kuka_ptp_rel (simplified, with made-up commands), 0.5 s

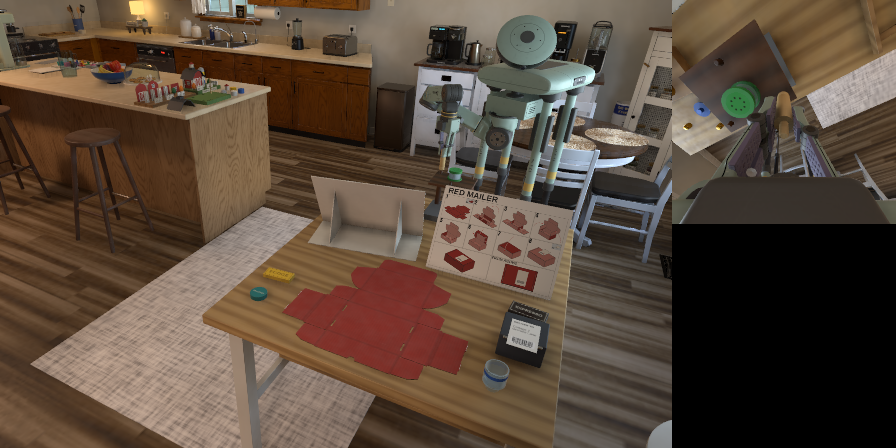R joints 67 110 -64 113 -60 104 -118, 609 -31 270, 0 0 -100, -14 -99 0, 20. Torso joints 613. Base. Camera 2201 1062 927, -59 -65 -48, -75 66 2

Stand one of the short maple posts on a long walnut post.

PTP_REL {A1 0.27, A2 -0.89, A3 -0.77, A4 1.35, A5 -0.90, A6 -0.80, A7 0.40}
GRIP(12.0)
